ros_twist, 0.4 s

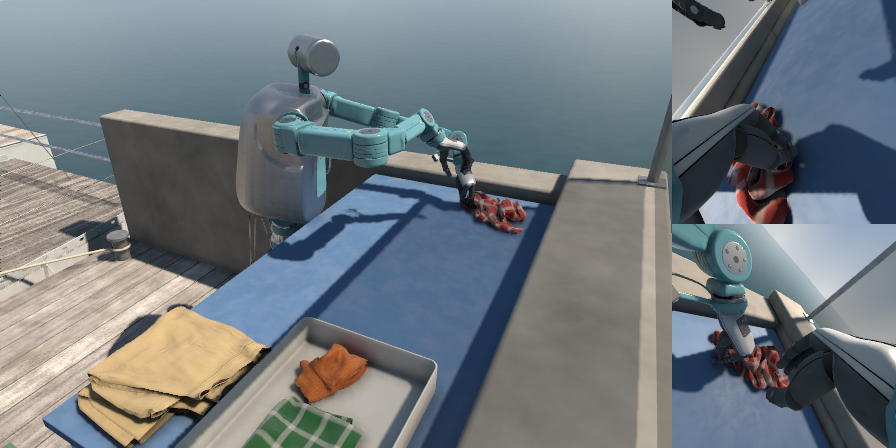R 613 -118 178, 17 2 -98, 95 25 17, 32, tips 15 23 124, 22 70 125, 4 70 125. L 662 -17 20, 0 0 -100, -36 93 0, 0, tips 13 -46 123, 22 -47 124, 3 -45 124. Base. Camera 396 -1632 752, -11 88 -46, 99 11 -3

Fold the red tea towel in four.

right_twist: {linear: {x: 0.000, y: 0.000, z: 0.000}, angular: {x: 0.00, y: 0.00, z: 0.00}}
right_gripper: {position: 0.032}
right_thumb: {thumb_x: 0.000, thumb_y: 0.000, thumb_z: 0.000}
right_index: {index_x: 0.000, index_y: 0.000, index_z: 0.000}
right_middle: {middle_x: 0.000, middle_y: 0.000, middle_z: 0.000}
left_twist: {linear: {x: 0.002, y: 0.001, z: 0.005}, angular: {x: 0.00, y: 0.00, z: 0.02}}
left_gripper: {position: 0.000}
left_thumb: {thumb_x: 0.000, thumb_y: 0.000, thumb_z: 0.000}
left_index: {index_x: 0.000, index_y: 0.000, index_z: 0.000}
left_middle: {middle_x: 0.000, middle_y: 0.000, middle_z: 0.000}
cmd_vel: {linear: {x: 0.000, y: 0.000}, angular: {z: 0.000}}
